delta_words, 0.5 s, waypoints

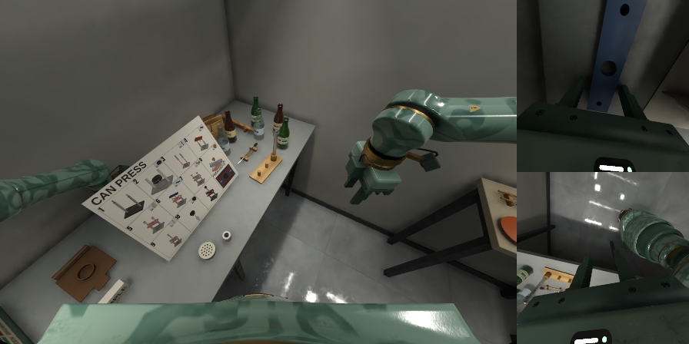R 237 379 237, 0 100 -1, -1 -1 -100, 39. L -514 635 334, 1 100 0, 88 -1 -48, 61. Base. Head 0 52. Camera 1427, 0 78 62, 100 0 0

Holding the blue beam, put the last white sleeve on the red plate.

R right 0 L away 1 tipaway 0 close 32 B500500500
